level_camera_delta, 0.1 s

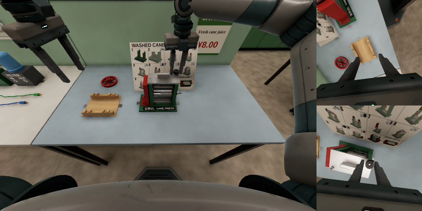R 92 323 468, 0 100 0, 99 0 13, 37. L -331 249 349, 0 100 0, -26 0 -97, 69. Base. Head 0 52. Camera 1379, 0 80 61, 100 0 0

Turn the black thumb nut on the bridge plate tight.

R500500500500433500500 L500500500 B500500500
